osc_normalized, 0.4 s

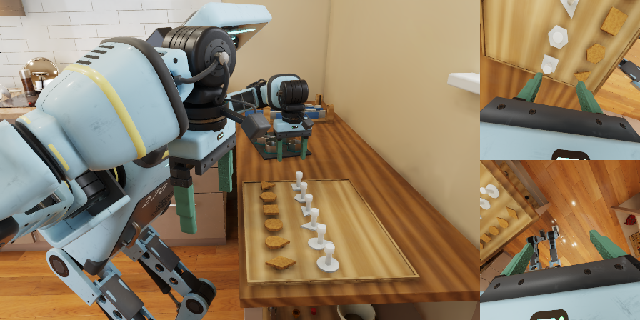R 379 -261 296, 0 0 -100, 0 -100 0, 110. L 366 330 129, 0 0 -100, -86 -51 -1, 66. Base. Camera 584 -636 549, -35 85 -40, 93 37 -2

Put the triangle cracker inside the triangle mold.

[0.000, 0.000, 0.000, 0.000, 0.000, 0.000, -1.00, 0.000, 0.000, 0.000, 0.000, 0.000, 0.000, -0.21, -0.356, 0.101, -0.113]
